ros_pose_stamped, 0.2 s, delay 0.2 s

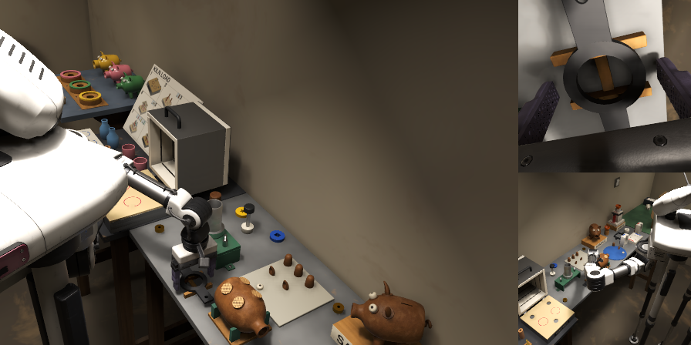R 573 -60 28, 0 1 -100, -92 38 1, 93. Base. Camera -212 -686 1012, 73 42 -53, 54 -83 8
pose: {position: {x: 0.5726, y: -0.0599, z: 0.0283}, orientation: {x: -0.556, y: 0.831, z: 0.005, w: 0.003}}
gripper: {position: 0.0934}
base: {forward: 0.0000, left: 0.0000, turn_left: 0.000}

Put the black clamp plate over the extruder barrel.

pose: {position: {x: 0.5723, y: -0.0602, z: 0.0272}, orientation: {x: -0.556, y: 0.831, z: 0.005, w: 0.003}}
gripper: {position: 0.0534}
